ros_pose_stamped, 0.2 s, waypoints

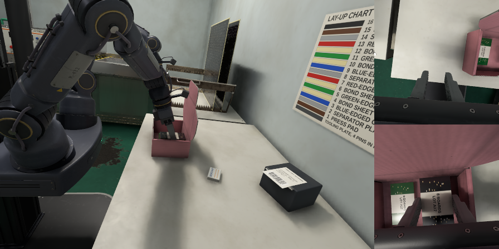R 461 -46 66, 38 -1 -93, -2 -100 0, 56. L 407 229 152, 18 -17 -97, -1 -98 18, 30. Base. Camera 359 -726 392, 20 90 -37, 98 -16 14
right_pose: {position: {x: 0.4610, y: -0.0461, z: 0.0659}, orientation: {x: 0.982, y: -0.008, z: 0.191, w: 0.001}}
right_gripper: {position: 0.0556}
left_pose: {position: {x: 0.4068, y: 0.2293, z: 0.1525}, orientation: {x: 0.992, y: 0.005, z: 0.088, w: 0.088}}
left_gripper: {position: 0.0296}
base: {forward: 0.0000, left: 0.0000, turn_left: 0.000}

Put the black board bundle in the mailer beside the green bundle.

right_pose: {position: {x: 0.4604, y: -0.0456, z: 0.0248}, orientation: {x: 0.981, y: -0.008, z: 0.192, w: 0.000}}
right_gripper: {position: 0.0518}
left_pose: {position: {x: 0.4067, y: 0.2289, z: 0.1526}, orientation: {x: 0.992, y: 0.008, z: 0.094, w: 0.084}}
base: {forward: -0.0001, left: 0.0000, turn_left: 0.000}
